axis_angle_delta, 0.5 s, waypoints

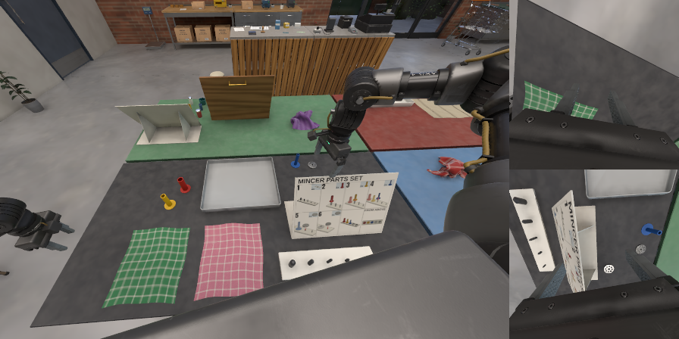R 480 -385 312, 0 0 -100, 100 0 0, 110. L 489 607 150, 0 0 -100, 100 0 0, 53. Base. Head -14 50. Camera 125 -17 796, 62 -16 -77, -25 -97 0

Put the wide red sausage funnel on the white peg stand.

right position: -0.2 -0.3 -0.1; rotation: 0.95 -0.18 -0.24 0.1
left position: 0.2 -0.4 0.1; rotation: 0.18 -0.74 0.65 0.6
base: 0.0 0.0 -12.6
head: 0.0 0.1
